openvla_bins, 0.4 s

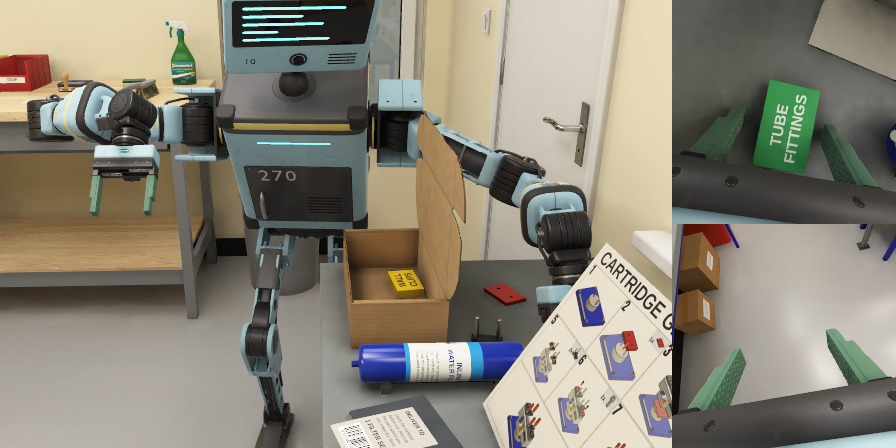R -395 -29 1202, 2 92 -39, -100 1 -2, 86. L 405 220 1074, 8 99 -12, -98 6 -17, 80. Base. Camera 616, 0 -93 -36

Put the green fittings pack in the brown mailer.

128 128 128 128 128 128 199 128 128 128 128 126 127 93 128 128 128
